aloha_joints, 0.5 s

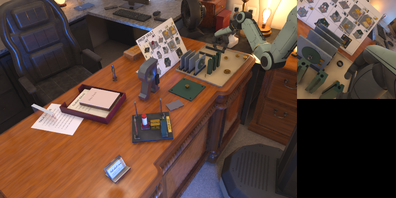R joints 55 14 100 21 -83 -34, 470 -394 147, 0 0 -100, 95 -30 0, 21, tips 19 28 149, 20 84 150, 8 52 90, -13 48 80. Torso joints 727. Base. Camera 272 1117 983, 35 -68 -65, -91 -40 -8
[0.952, 0.238, 1.745, 0.373, -1.452, -0.593, 0.18, 0.019, 0.028, 0.149, 0.020, 0.084, 0.150, 0.008, 0.052, 0.090, -0.013, 0.048, 0.080, 0.727, 0.000, 0.000, 0.000]

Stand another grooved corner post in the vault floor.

[0.946, 0.220, 1.672, 0.376, -1.362, -0.623, 0.18, 0.019, 0.029, 0.149, 0.019, 0.084, 0.150, 0.008, 0.052, 0.090, -0.013, 0.048, 0.080, 0.727, 0.000, 0.000, 0.000]
